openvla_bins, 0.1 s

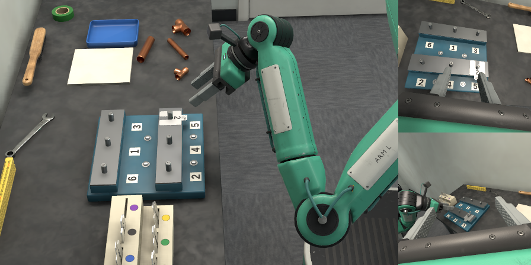R 87 -428 1510, -66 61 -43, -71 -35 61, 110. L -4 -86 1403, -69 51 52, 6 -67 74, 49. Camera 1014, -3 -76 -65

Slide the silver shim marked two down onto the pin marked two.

128 128 128 128 128 128 255 127 129 145 127 127 120 113
